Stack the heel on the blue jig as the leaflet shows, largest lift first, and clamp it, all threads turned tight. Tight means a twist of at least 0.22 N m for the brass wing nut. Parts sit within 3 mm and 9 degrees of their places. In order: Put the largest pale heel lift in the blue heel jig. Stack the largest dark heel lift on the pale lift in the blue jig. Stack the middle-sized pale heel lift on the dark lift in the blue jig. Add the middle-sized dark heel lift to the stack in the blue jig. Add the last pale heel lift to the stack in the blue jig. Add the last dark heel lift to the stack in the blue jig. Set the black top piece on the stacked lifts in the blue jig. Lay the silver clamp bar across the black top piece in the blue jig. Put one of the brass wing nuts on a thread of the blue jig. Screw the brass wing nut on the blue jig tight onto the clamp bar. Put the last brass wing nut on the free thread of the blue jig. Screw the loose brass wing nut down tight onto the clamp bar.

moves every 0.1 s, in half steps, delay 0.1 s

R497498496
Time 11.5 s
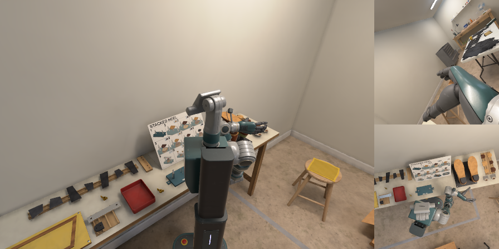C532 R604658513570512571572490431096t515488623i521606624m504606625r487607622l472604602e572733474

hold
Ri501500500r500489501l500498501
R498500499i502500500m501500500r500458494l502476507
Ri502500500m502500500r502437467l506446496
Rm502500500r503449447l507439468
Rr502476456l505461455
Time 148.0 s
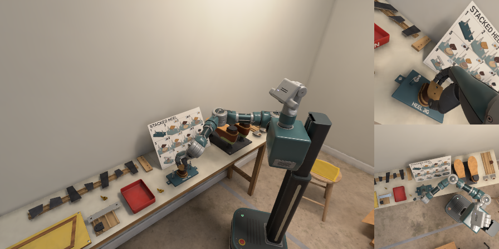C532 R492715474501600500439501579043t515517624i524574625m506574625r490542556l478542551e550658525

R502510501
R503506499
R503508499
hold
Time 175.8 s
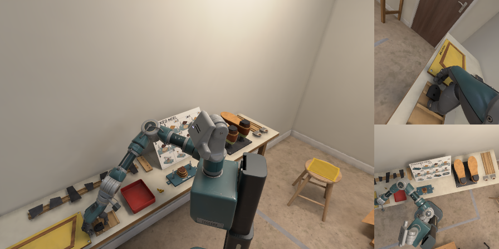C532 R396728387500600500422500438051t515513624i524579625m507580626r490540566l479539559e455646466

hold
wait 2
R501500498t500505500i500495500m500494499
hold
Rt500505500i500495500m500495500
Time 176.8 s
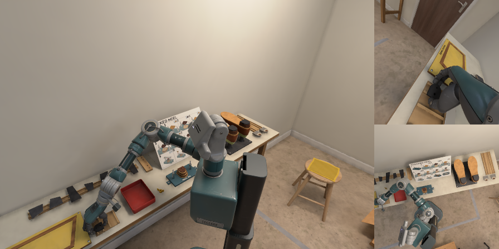C532 R396728387500600500422500438037t515520624i524571625m507572625r490540566l479539559e455646466

Ri500496500m500501500
Rt500501500i499500500m500499500
Rt500507499i499499499m500496499r500500499l500500499
Rt500509499r500500497l500500497
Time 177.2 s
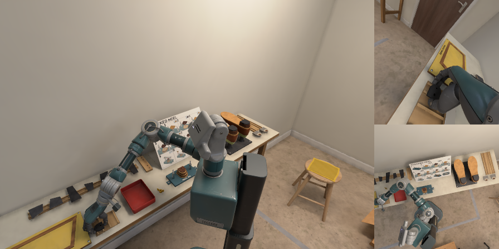C532 R396728387500600500422500438037t515518624i524569625m506572625r490540566l479539559e455646466

Rt500507499i500498500
R501490498t500507499m500496499r500500497
R501476498t500507499i500496500r500500497l501501498
R505446504504496502500t500508499l501501498
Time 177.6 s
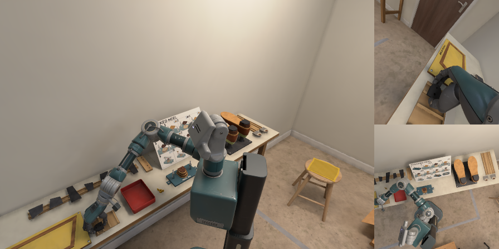C532 R396727387500600500422500438035t515520624i524570625m506571625r491540562l479539557e455646466

R511416514509488504500m500495499r499500497l501501498
R518396533516476508500t501509499i499496499m500494499r499500497l500500498e531432528
R528398553524462514500t501510499l500500498
R534410572533450520500t501511498i499495499m500494498r500501498l500500498
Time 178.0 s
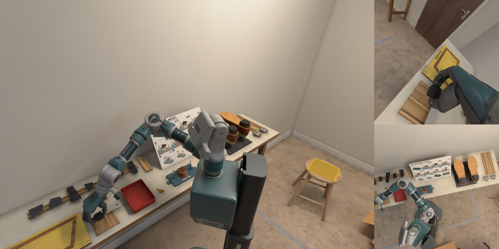C532 R398710392495600507429502429035t515520624i524569625m506571626r490540559l479540554e459636470

R541428582534444525500t501512498m500494498r500501498l500501498
R544438585533442529500e567470572
R546446589532442531500t500512498r500501499e579478580
R553448589530444534500e589490583
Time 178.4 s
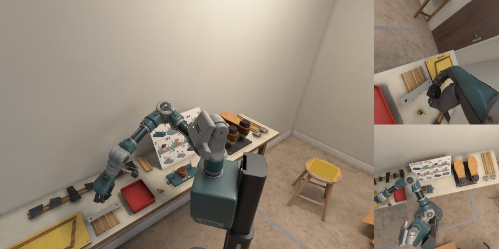C532 R405696409471593523459510409034t515520624i524569625m506570625r490541557l478541552e471627483

R559452590529446536500e604504589
R567454592526448539500r500502499l500501499e619516590
R576460592526452539500
R587470591525458536500
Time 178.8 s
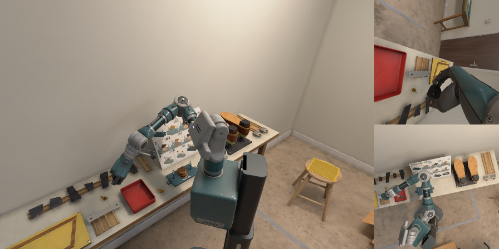C532 R416685428439576523490522403034t515521624i524569625m506571625r490543556l478542551e492627500

R600480588521466530500
R611492584517472515500
R618504578512476497500
R617516570507480477500
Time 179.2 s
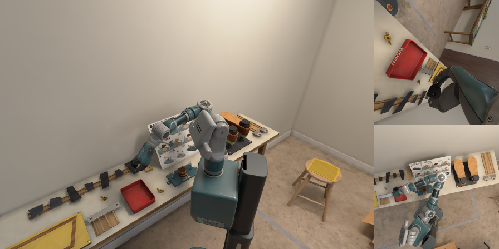C532 R436681445422561517507535407034t515521624i524569625m506571625r490543556l478542551e523639514

R616526562503482461500
R614532559499482451500
R610536557498482444500
R607536555498480439500
